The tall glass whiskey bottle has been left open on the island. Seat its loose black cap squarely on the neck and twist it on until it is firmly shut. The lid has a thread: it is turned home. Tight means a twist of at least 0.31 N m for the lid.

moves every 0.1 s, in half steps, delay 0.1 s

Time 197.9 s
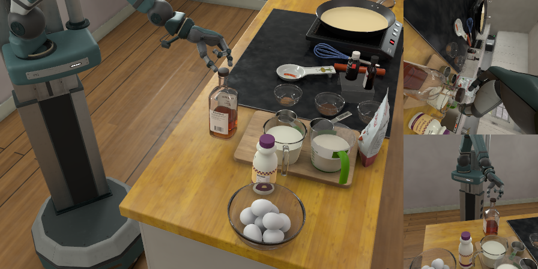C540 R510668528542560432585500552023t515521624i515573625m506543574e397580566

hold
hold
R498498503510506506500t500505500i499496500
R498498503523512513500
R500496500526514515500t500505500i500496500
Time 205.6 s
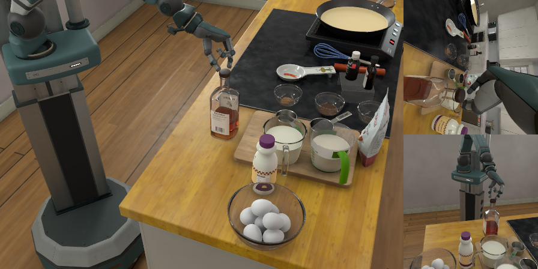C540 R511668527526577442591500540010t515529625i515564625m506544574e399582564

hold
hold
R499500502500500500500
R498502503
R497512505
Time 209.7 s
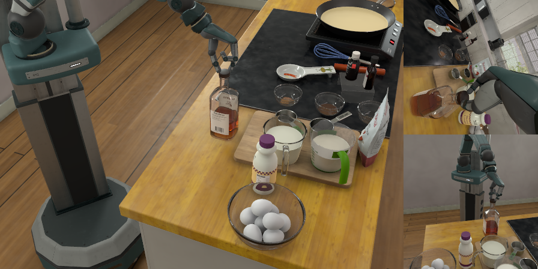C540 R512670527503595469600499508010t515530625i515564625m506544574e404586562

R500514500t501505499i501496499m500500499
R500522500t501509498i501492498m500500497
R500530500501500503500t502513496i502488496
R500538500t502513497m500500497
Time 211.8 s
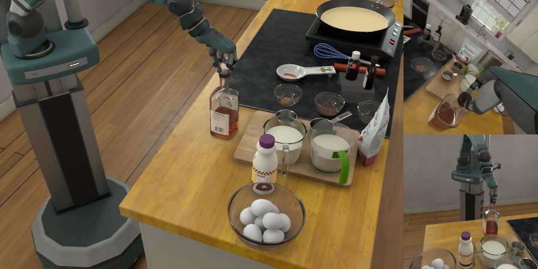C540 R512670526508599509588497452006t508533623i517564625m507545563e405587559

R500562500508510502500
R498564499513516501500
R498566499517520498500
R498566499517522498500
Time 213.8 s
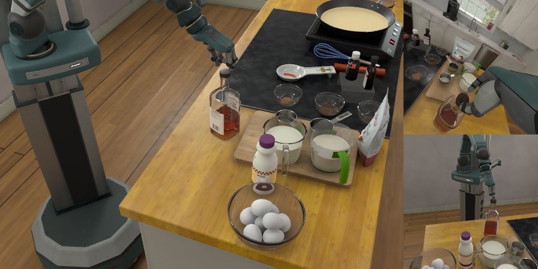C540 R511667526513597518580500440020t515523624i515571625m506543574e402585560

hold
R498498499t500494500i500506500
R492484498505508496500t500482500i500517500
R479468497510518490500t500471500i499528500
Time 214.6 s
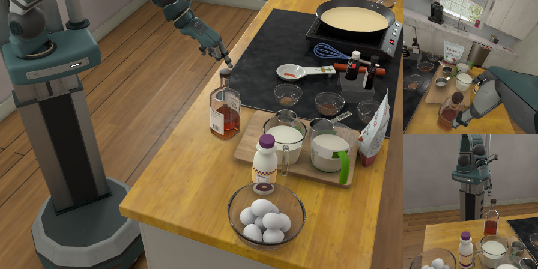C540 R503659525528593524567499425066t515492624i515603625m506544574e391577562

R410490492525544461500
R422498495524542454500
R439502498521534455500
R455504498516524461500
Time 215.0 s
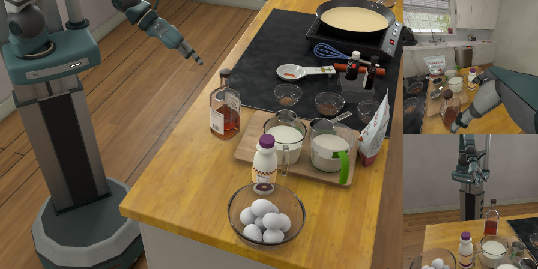C540 R486655524561575526540499408070t515488623i515603625m506544574e374570568

R476504498508514477500
hold
hold
R500500500500500500500
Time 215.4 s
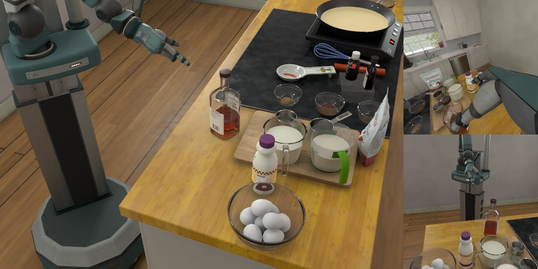C540 R480655524577560523528500404070t515488623i515603625m506544574e370569569

R500500500
hold
hold
hold
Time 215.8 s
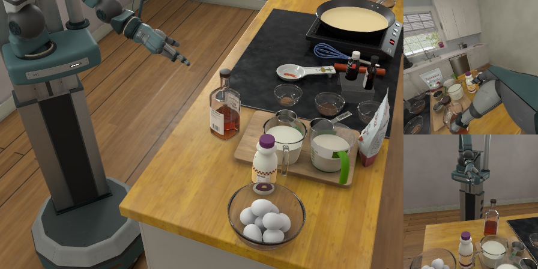C540 R480655524577560523528500404070t515488623i515603625m506544574e370569569

hold
hold
hold
hold
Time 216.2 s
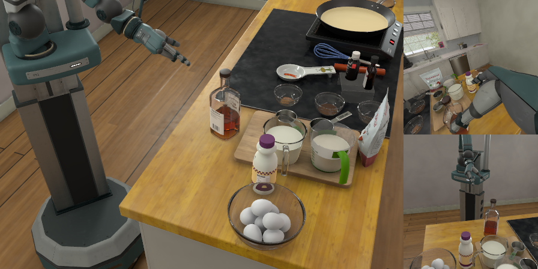C540 R481655524577560523528500404070t515488623i515603625m506544574e370569569

done
